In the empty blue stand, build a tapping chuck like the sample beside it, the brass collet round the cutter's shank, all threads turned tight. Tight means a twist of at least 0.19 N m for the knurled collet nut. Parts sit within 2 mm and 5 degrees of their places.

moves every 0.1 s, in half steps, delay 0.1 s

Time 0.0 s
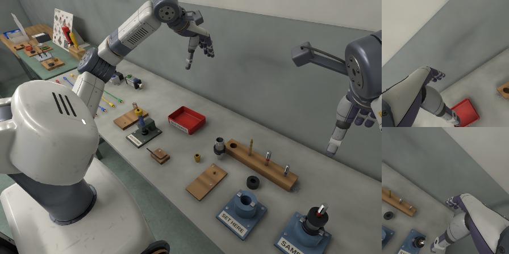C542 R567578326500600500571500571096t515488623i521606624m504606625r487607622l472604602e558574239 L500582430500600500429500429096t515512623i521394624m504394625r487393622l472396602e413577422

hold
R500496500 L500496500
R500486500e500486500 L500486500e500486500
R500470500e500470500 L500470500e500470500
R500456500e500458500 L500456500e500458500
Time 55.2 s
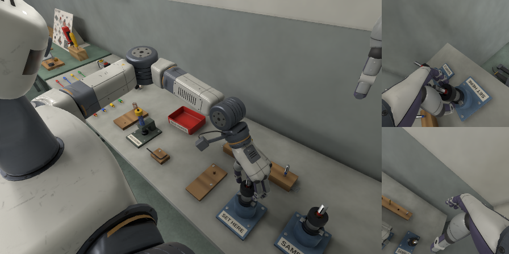C542 R567546326500600500571500571096t515488623i521606624m504606625r487607622l472604602e558543239 L528635334500600501430500572048t515485624i524422626m507422625r490460566l478461559e455571410

L500502500500418500500
L502500502500410500500
L502498500500400500500
L502498498500388500500
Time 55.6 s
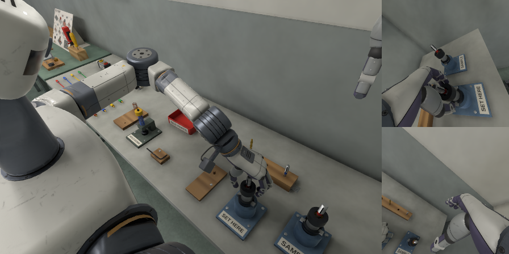C542 R567546327500600500571500571096t515488623i521606624m504606625r487607622l472604602e558543239 L527635334499600500404499529048t515485624i524422626m507422625r490460566l478461559e456575409

L502500498502382500500
L502500500502382500500
L502500502502380500500e570522411
L500502500500382502500t500495500i500506500m500505500
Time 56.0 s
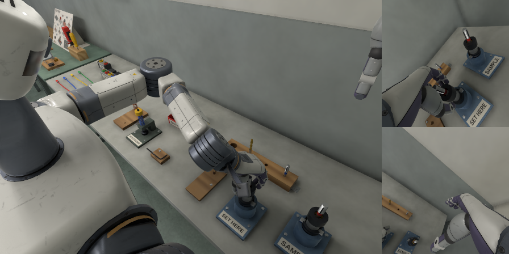C542 R567546326500600500571500571096t515488623i521606624m504606625r487607622l472604602e558543239 L528635334500600499413500450048t515485624i524422626m507422625r490460566l478461559e468580397

L500502498500382502500e556510410
L498502498500388502500t500495500i500506500e548472420
L498498500502428502500t500496500i500506500m500505500e529460450
Lt500501500i500501500
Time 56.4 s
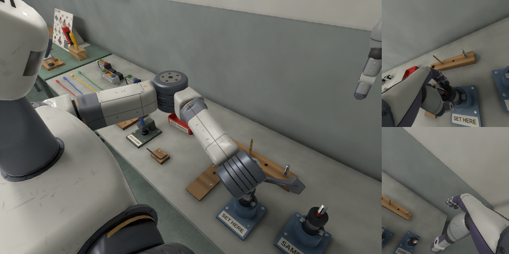C542 R567546326500600500571500571096t515488623i521606624m504606625r487607622l472604602e558543239 L528635334501600499477499403039t515481624i524428626m507426625r490460566l478461559e479581380

Lm500501500
Lt501494499i499505499m499502499
Lt501486497i499508498m499504498r500500497l501500497
Lm500505499
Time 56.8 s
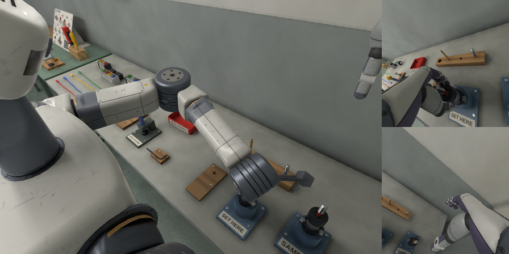C542 R567546327500600500571500571096t515488623i521606624m504606625r487607622l472604602e558543239 L528635334501600500490500401038t515481624i524429626m506428625r490460566l478461559e481578378

L502500500500508502500t500489498m500504499r500500497
L500500500500546500500t500489498r500500497l501500498
L500500500500588500500r500500497l500500498e472480556
Re500502498 L500500500500612500500l500500498e454508580
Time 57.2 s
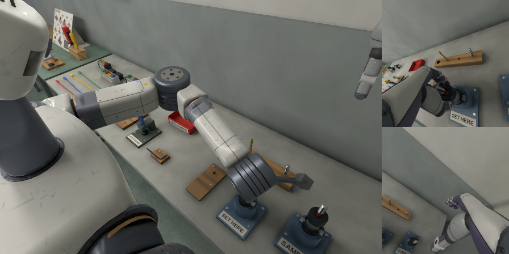C542 R567546326500600500571500571096t515488623i521606624m504606625r487607622l472604602e558543239 L528635334500600500477500403036t515480624i524429625m506428625r490460562l479461556e480577380

L500500500500616500500r500500497l500500498e440546589
L500500500500618500500
L500500500500618500500t501487498i499508499m500505499r500499497l500499498
L498500500500618500500t501485497i499509498m500506498l500499498
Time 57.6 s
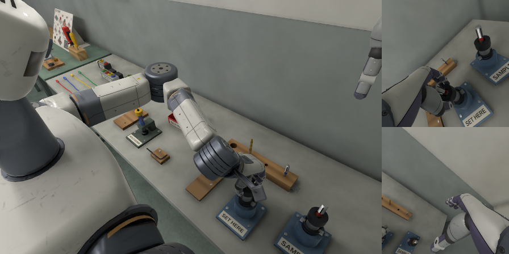C542 R567546327500600500571500571096t515488623i521606624m504606625r487607622l472604602e558543239 L528635334500600500409500459036t515480624i524429625m506429625r490460559l479460554e465581400

L498500500498614500500t501483497i499510498m500507498
L498500500498604500500t500484497r499499499l500499499
L498500500498594500500l500499499e465482529
L498500500498584500500r500499499
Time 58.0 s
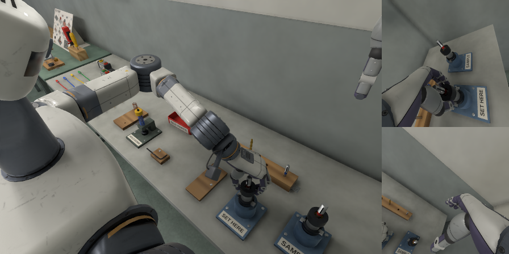C542 R567546326500600500571500571096t515488623i521606624m504606625r487607622l472604602e558543239 L528635334500600501406500535035t515479624i524428626m506428625r490459557l478459552e455579410

L500500500498580500500
L500500500498580500500r500498499
L500500502500582500500t501486497m500506498
L500500500500588500500t500490498i499508498m500505498e526532477
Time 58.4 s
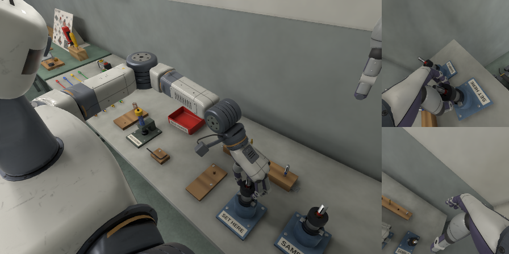C542 R567546326500600500571500571096t515488623i521606624m504606625r487607622l472604602e558543239 L528635334500600500435500576035t515479624i524429626m506428625r490458556l478459551e454579410

L500500500500592500500t501489498i499509498
L500500500500600500500t501488498
L500500500502608500500t500490498i499508498m500505499e566512432
L500500500502616500500
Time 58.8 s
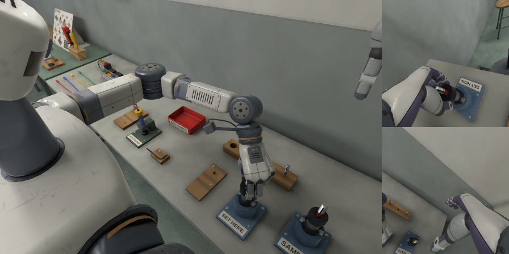C542 R567546326500600500571500571096t515488623i521606624m504606625r487607622l472604602e558543239 L528635334500600500494500600036t515479624i524429626m506428624r490457556l478459551e462586403

L500500500502620500500i499507498m500504499
L500500502500618500500t500496500i500503500m500502500e567486404
L500500502500616500500t500501500i500499500m500499500
L500500502502586500500t500502500i500497500m500497500
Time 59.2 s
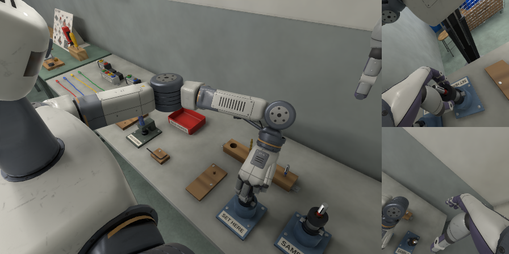C542 R567546326500600500571500571096t515488623i521606624m504606625r487607622l472604602e558543239 L528635334500600499576500565037t515480624i524428626m506428625r490457556l478459551e479585381

Lt500505500i500496500m500496500
L498500502502476500500t500505500i500494500m500495500r500501502l500501502e490498520
L498500502500422500500t500503500i500496500r500502506l500501503
L499500504500392500500r500501505l501503504e446516590
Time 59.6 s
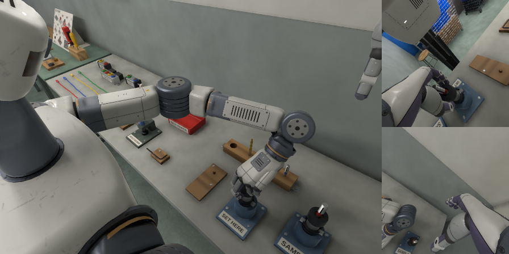C542 R567546326500600500571500571096t515488623i521606624m504606625r487607622l472604602e558543239 L528635334500600500584500554046t515484624i524423626m506423625r490458557l478459552e478585382

L498500502500382500500r500501503l501501505
L500500500500380500500r500502503e427506596
L500500498498380500500r500502504l500500503
L500498500498386498500e427482577
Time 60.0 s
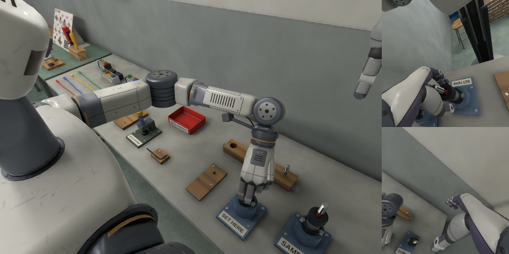C542 R567546327500600500571500571096t515488623i521606624m504606625r487607622l472604602e558543239 L528635334500600501518499598048t515485624i524422625m506422625r490460562l479461557e465586400

L500498500498396498500l500500502e440458560
L500498498498406498500r500499501e459436541
L500498498498416498500r500499501
L498498498498422498500r500499501
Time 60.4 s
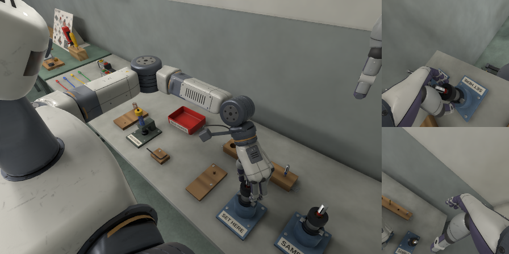C542 R567546327500600500571500571096t515488623i521606624m504606625r487607622l472604602e558543239 L528635335499600501455499589048t515485624i524422625m506422625r490461565l478461559e457579408

L498502498498426500500e489482508
Re500504502 L498500498498422500500e496536503
L500500500500416500500e505570495
L502498502500408498500
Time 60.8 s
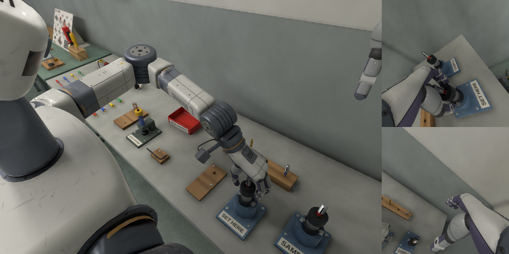C542 R567546326500600500571500571096t515488623i521606624m504606625r487607622l472604602e558543239 L527635334499600500411499546048t515485624i524422625m506422625r490460566l478461560e455579410

L502500500500396500500
L502500498500384500500
L504500497502382500500
L502500500502382500500e573520415
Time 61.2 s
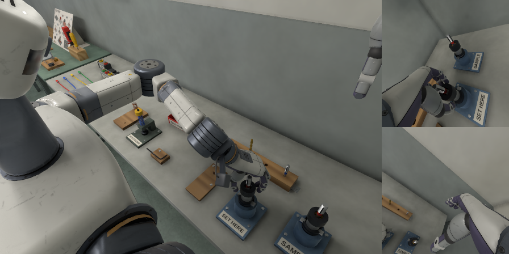C542 R567546326500600500571500571096t515488623i521606624m504606625r487607622l472604602e558543239 L528635334500600499404500473048t515485624i524422625m506422625r490460566l478461560e465585400

L500500500502382502500e568514411
L500500500500382502500t500495500i500505500m500504500e563492413
L500500500500384502500e557464414
L500500500502398502500t500495500i500505500m500504500e544442430
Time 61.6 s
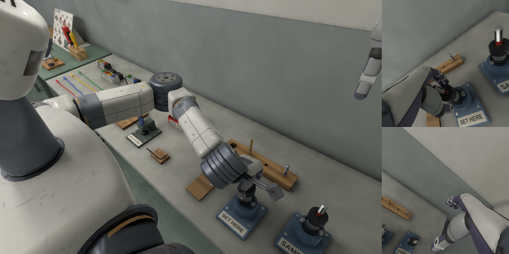C542 R567546326500600500571500571096t515488623i521606624m504606625r487607622l472604602e558543239 L528635334501600499455499411044t515483624i524424625m506424625r490460566l478461560e478584383

L500500498502442502500t500496500i500505500m500504500
Lt500501500i500505500m500504500
L498498502t501500500i500501500m501500500
Lt501494499i499503499m500502499r500500499
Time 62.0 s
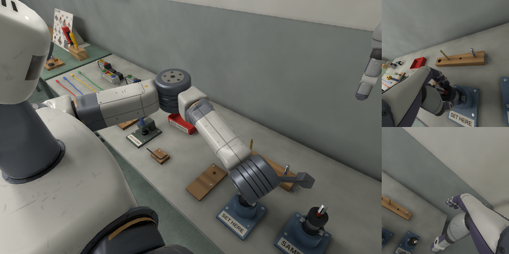C542 R568546326500600500571500571096t515488623i521606624m504606625r487607622l472604602e558543240 L528635334501600500490500401038t515480624i524428626m506427625r490460566l478461560e481579378

L500500498500502502500t501485498i499504499m500504499r500500497l501500497
L500500498500538502500t500483496i499506498m499506498e490476522
L500500500500582500500t500488498i499505499m500504499r500500497e474472554
Re502500500 L498500502498610500500i499507499m500506499r500500497l501500498e456500578
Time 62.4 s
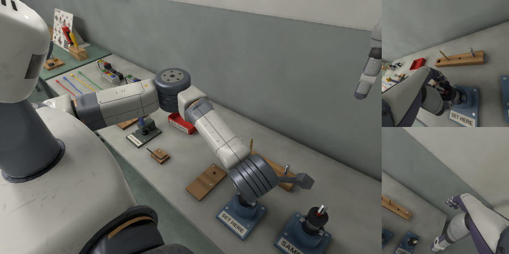C542 R567546326500600500571500571096t515488623i521606624m504606625r487607622l472604602e558543240 L528635334500600500472500404035t515478624i524428625m506428625r490460563l479461557e478576382

L498500502498616500500l500500498e440546591
L500500502500618500500t500488497m500506498r500500497l500500498e432542591
L500500500500616498500t499485497i499508498m500506498r500500497l500500498
L500500500500618498500t499484496m500506498l500499498
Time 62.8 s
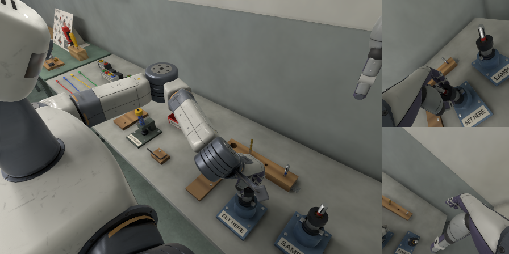C542 R567547327500600500571500571096t515488623i521606624m504606625r487607622l472604602e558544240 L528635334499600500416499446036t516479624i524428625m506428625r490460561l479460555e469581395

L498500500500618500500r500499497l500499498e431488566
L498500502498608500500l500499498
L500500502498594500500
L500500502498584500500
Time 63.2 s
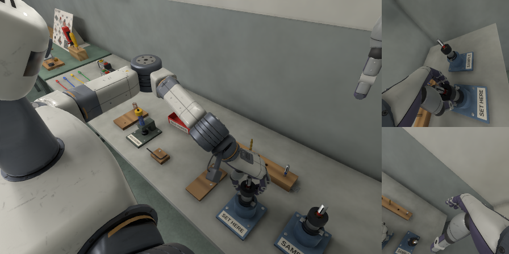C542 R567546326500600500571500571096t515488623i521606624m504606625r487607622l472604602e558543240 L528635334500600501405499532035t515478624i524428625m506428625r490459557l478459552e455579410

L502500500498582500500t499486497i499509498m500508498r499499499l500499499
L502500500498578500500
L500500502498580500500e512520489
L500500502500584500500m500507498r500498499
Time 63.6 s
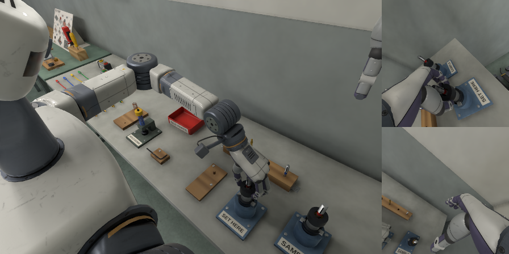C542 R567546326500600500571500571096t515488623i521606624m504606625r487607622l472604602e558543240 L528635334500600500438500578035t515478624i524428625m506428625r490458556l478458551e455581410

L502500500500588500500e533530469
L502500500500596500500
L500500500500606500500
L500500500500614500500e574506420
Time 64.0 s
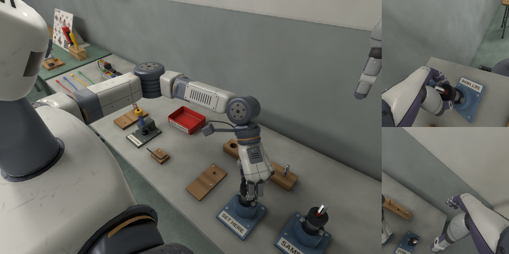C542 R567546326500600500571500571096t515488623i521606624m504606625r487607622l472604602e558543240 L528635334500600500498500600035t515478624i524428625m506428625r490457556l478458551e464587401

L502500500502618500500
L500500500502618500500t500492499i500504500m500504499
L500500500502618500500t500499500i500501500m500501500e563476402
L500500500502596502500t500502500i500498500m500498500
